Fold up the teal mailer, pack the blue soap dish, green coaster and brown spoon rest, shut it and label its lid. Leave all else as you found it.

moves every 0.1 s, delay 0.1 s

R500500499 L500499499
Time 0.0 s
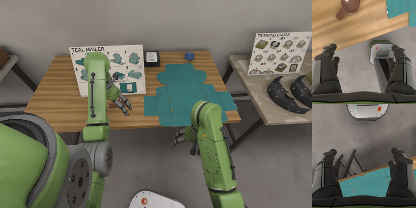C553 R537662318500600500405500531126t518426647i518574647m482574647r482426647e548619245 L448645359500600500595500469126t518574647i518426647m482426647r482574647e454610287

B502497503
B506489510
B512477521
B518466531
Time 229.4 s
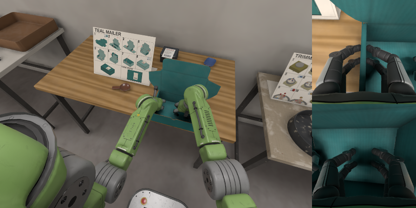C553 R536676371497596529596511475036t519474647i518526647m482526646r482474647e546615277 L499674389516575565596504472009t518512644i518487644m482487643r482512643e461631277

Lt500499501i500501500m500501501r500501501
Li500502500
Li500501500r500502501
R502513497 Lt500498499i500504499m500503499r500498500
R502503497 Lt500497499i500506498m500505498r500496499
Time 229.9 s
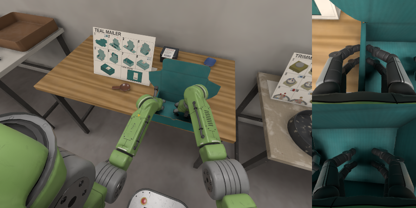C553 R536676371497596529596511475036t519474647i518526647m482526647r482474647e546615277 L500674389517574565596503472008t519511645i518487644m482487645r482513644e461631277

R503491497 L503501501i500504499m500503499r500497499
R512482500 L511500503t500497499i500505499m500504499r500497499
R519475505m500501499 L519500505t500496499i500506499m500505499r500496499
R523475506m500487497 L523500506t500497499i500504499m500504499r500498500
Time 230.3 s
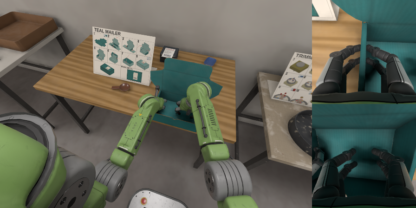C553 R540669371496596528596512475036t519474647i518526647m482542650r482474647e547613276 L503674390516574565596503472006t519511645i518489644m482489644r482511644e462631278

R523476507m500485497 L523500506t500496499i500505498r500497499
R524476507m500488497 L524501506t500497499i500504499r500498500
R524476507 L524501507
R524476506 L524500507t500496498i500505498m500505498r500498499
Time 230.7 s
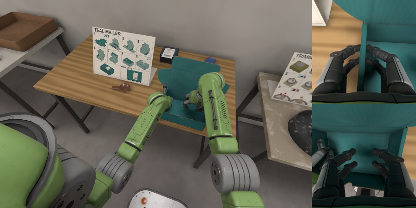C553 R550659374495596529596512475036t519474647i518526647m482527647r482474647e551608279 L513674393516574565596504472006t519511645i518489645m482488645r482511644e466630284

R523476506m500499500 L523500506t500495498i500507497m500506497r500496498
R523476506 L523500506t500494498i500508497m500508497r500495498
R522477506 L522500506i500509497r500494498
R514486504 L514500504t500496499i500506498m500506498r500497499
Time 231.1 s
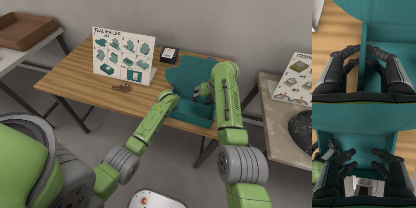C553 R560649377495596529596512475036t519474647i518526647m482526647r482474647e554602283 L523674396516575565596503472005t519510645i518489644m482489644r482510644e471628290

R505495501 Li500505498m500505498r500499499
R500499499 Lt500497499m500504499
Lt500496498i500506498m500505498r500497499
Lt500495497i500507497m500507497r500495498
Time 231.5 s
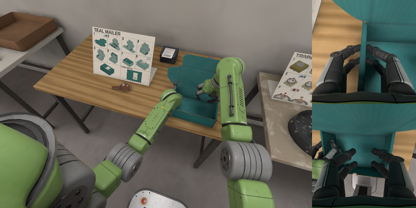C553 R561648377495596529596512475036t519474647i518526647m482526647r482474647e555602284 L524674396517574565596503472006t519511645i518489645m482489645r482511644e472628290

Lt500493497i500508497m500508497r500494498
Lt500497499i500504499m500504499r500497499
Lt500500501i500499500m500499500r500501500
Lt500501500
Lt500502500i500498500m500498500r500502500
Lt500502500i500498500m500498500r500502500
Lt500503500i500497500m500497500r500503500
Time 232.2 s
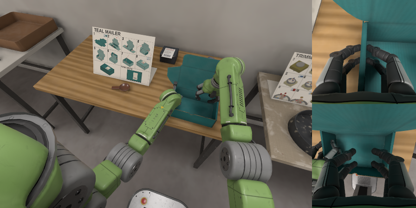C553 R561648377495596529596512475036t519474647i518526647m482526647r482474647e555602284 L524674396516575565596503472009t519513645i518487645m482487645r482513644e472628290

Lt500510500i500490501m500490501r500511501
Lt500511501i500489502m500489502r500511502
Lt500509501i500491501
Li500495501m500495501
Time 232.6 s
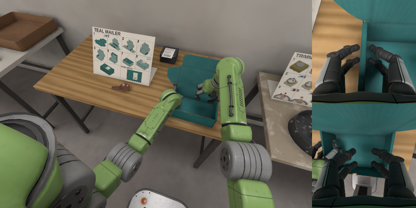C553 R561648377495596529596512475036t519474647i518526647m482526647r482474647e555602284 L524674396516575565596503472029t519523646i518478646m482478646r482523645e472628290

Li500497500m500497500r500502501
hold
Li500499500m500499500
Lr500501500
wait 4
L499499498
hold
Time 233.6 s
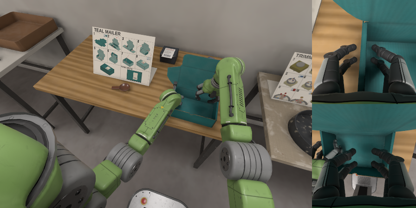C553 R561648377495596529596512475036t519474647i518526647m482526647r482474647e555602284 L524674396517575565596503472035t519525646i518474646m482474646r482526647e472628290

hold
hold
L500475499
L500451499
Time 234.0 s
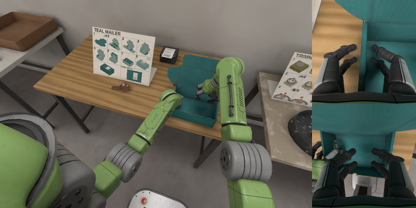C553 R561648377495596529596512475036t519474647i518526647m482526647r482474647e555602284 L523674396516575564596503472035t519525646i518474646m482474646r482526647e472627290

L500438500
L499444499
L499463499
hold
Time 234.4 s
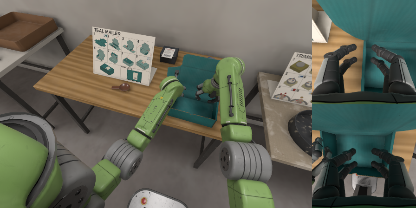C553 R561648377495596529596512475036t519474647i518526647m482526647r482474647e555602284 L523650396517574565596503472035t519525646i518474646m482474646r482526647e473621292

L500498500
hold
Re500499501 L500498499e501504502
R500495498e500497501 L500494499e501500501
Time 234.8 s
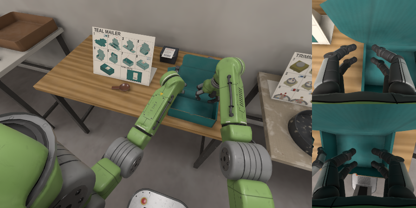C553 R561648377495596529596512475036t519474647i518526647m482526647r482474647e555601283 L523649396516575565596503472035t519525646i518474646m482474646r482526647e473621292

R500487499e500491502 L500488499e501492501
R500480499e500485502 L500481499e501485502
R500482499e500484502 L499481499e501485501
R499484499e500485501 L499484499e500486501
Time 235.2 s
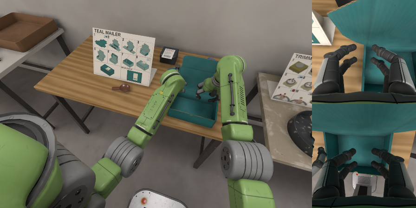C553 R561646377496596529596512475036t519474647i518526647m482526647r482474647e555600284 L524646396517574565596503472035t519525646i518474646m482474646r482526647e473620292

R499486499e500486501 L500486499e500486501
R500485499e500486501 L500486499e500486501
R500486499e500486501 L500485499e500486501
R500486499e500487501 L500486499e500486501
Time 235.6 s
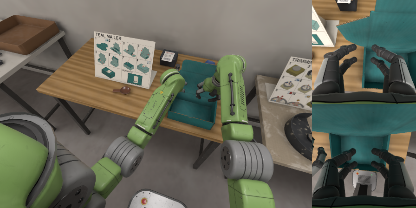C553 R561646377496596529596512475036t519474647i518526647m482526647r482474647e555599284 L523646396517575565596503472035t519525646i518474646m482474646r482526647e473620292

R500486499e500487501 L500486499e500486501
R500487498e500487501 L500487499e500487501
R499487499e500487501 L499486499e500487501
R499487499e500487501 L499486499e500487501
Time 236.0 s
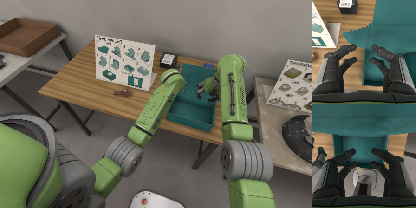C553 R561646377495596529596512475036t519474647i518526647m482526647r482474647e555600284 L524647396517575565596503472035t519525646i518474646m482474646r482526647e473620292

R500486499e500487501 L500487499e500487501
R500487499e500487501 L500487499e500487501
R500489499e500488501 L500489499e500488500
Re500492501 Le500491500
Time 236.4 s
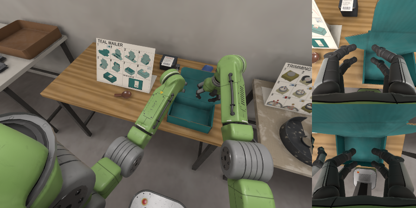C553 R561646377495596529596512475036t519474647i518526647m482526647r482474647e555600284 L524647396517574565596503472035t519525646i518474646m482474646r482526647e473620292

hold
hold
hold
hold
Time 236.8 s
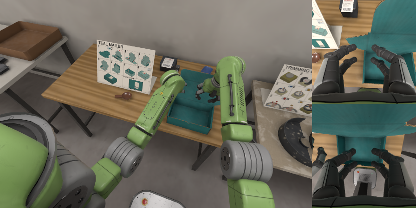C553 R561647377495596529596512475036t519474647i518526647m482526647r482474647e555601284 L524648396517575565596503472035t519525646i518474646m482474646r482526647e473621292

hold
B502501500
B505503501
B506503501
B504502501
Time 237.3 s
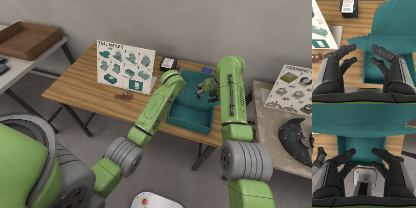C553 R561647378495596529596512475036t519474647i518526647m482526647r482474647e555601285 L523648396516574565596503472035t519525646i518474646m482474646r482526647e473621293

hold
B501501500
hold
hold
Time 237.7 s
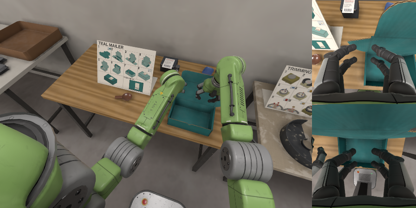C553 R561647377496596529596512475036t519474647i518526647m482526647r482474647e555601283 L523648396517574565596503472035t519525646i518474646m482474646r482526647e473621292

B501500500
B502501500
B502501501
B502501501
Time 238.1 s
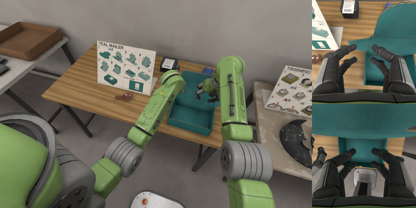C553 R561647377495596529596512475036t519474647i518526647m482526647r482474647e555601284 L524648396516575565596503472035t519525646i518474646m482474646r482526647e473621292

R499499498 B503502501
B503502500
B503502500
B503502500
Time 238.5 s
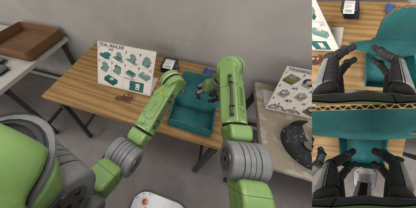C553 R561647377496596529596512475036t519474647i518526647m482526647r482474647e555601284 L524648396517575565596503472035t519525646i518474646m482474646r482526647e473621292

B504502501
B504502501
B504502501
B504502501
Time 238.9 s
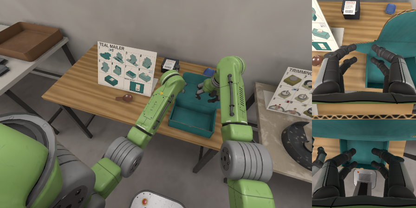C553 R561647377495596529596512475036t519474647i518526647m482526647r482474647e555601284 L524648396516575565596503472035t519525646i518474646m482474646r482526647e473621292

B504502501
B504503501
B505503500
B505503500
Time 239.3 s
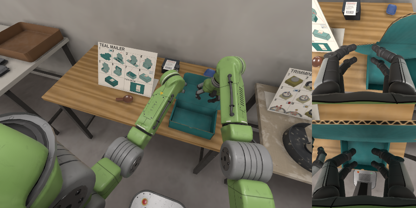C553 R561647377495596529596512475036t519474647i518526647m482526647r482474647e555601284 L523648396516575565596503472035t519526646i518474646m482474646r482526647e473621293

B505502501
B505502501
B505503501
B505503501
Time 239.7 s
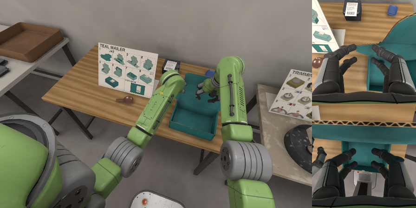C553 R561647377495596529596512475036t519474647i518526647m482526647r482474647e555601284 L524648396517575565596503472035t519526646i518474646m482474646r482526647e473621292

B505503501
B505503501
B505503501
B505502501
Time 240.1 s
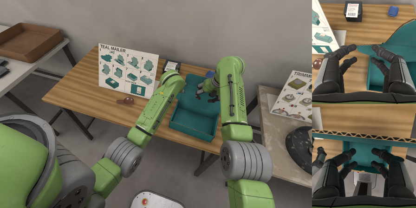C553 R561647377495596529596512475036t519474647i518526647m482526647r482474647e555601284 L524648396517575565596503472035t519526646i518474646m482474646r482526647e473621292

Lt500501500 B504502501
B504503501
B504503501
B505502500
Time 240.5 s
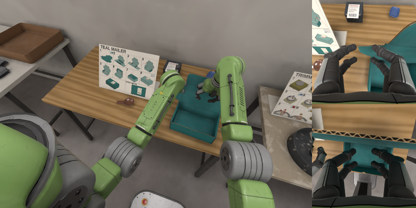C553 R561647377495596529596512475036t519474647i518526647m482526647r482474647e554601284 L523648396516575565596503472036t519526646i518474646m482474646r482526647e473621292

B504502500
B504502501
B503502501
Lt500499500 B504502501
